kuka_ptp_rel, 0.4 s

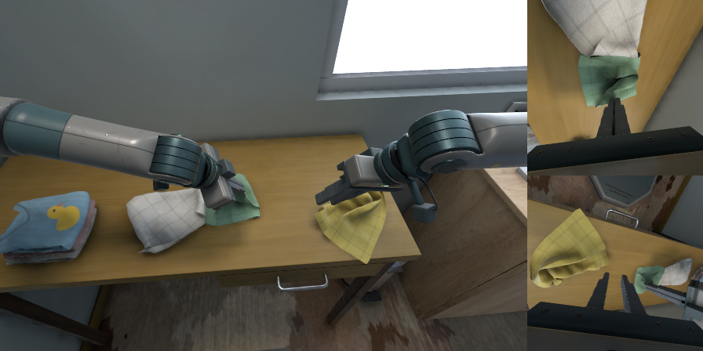R joints 92 62 -99 144 -112 61 -97, 457 -177 957, 30 37 -88, -15 93 34, 28. L joints 91 32 -108 129 -132 62 34, 545 23 902, 41 -34 -85, 90 31 32, 2. Torso joints 700. Base. Head -5 49. Camera 133 -8 1422, 65 -5 -75, -8 -100 0

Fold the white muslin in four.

R: PTP_REL {A1 -0.01, A2 0.02, A3 -0.01, A4 -0.03, A5 0.01, A6 -0.03, A7 -0.05}
L: PTP_REL {A1 -3.88, A2 4.78, A3 -3.51, A4 4.24, A5 -17.90, A6 -3.17, A7 -4.09}
L: GRIP(0.0)
